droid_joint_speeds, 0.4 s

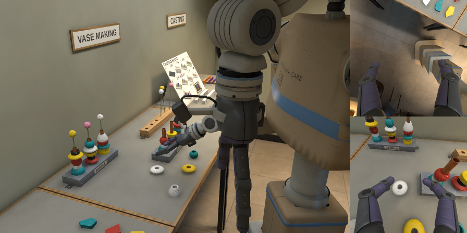R joints -9 -9 -16 107 46 -35 71, 435 -284 91, 76 -30 -57, -37 -93 0, 63, tips 0 -40 146, 0 39 146. L joints -16 147 18 119 -51 41 -118, 324 369 370, 0 0 -100, 0 -100 0, 126, tips 0 75 146, 0 -74 147. Torso joints 613. Base. Camera 418 744 640, -3 -93 -38, -100 3 -1

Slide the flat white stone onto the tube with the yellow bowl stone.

[0.17, 0.07, -0.10, -0.53, -0.10, 0.22, 0.41, 0.49, 0.000, 0.000, 0.000, 0.000, 0.000, 0.000, 0.00, 0.00, 0.00, 0.01, 0.00, 0.00, 0.00, 0.00, 0.000, 0.000, 0.000, 0.000, 0.000, 0.000, 0.000, 0.000, 0.000, 0.000]
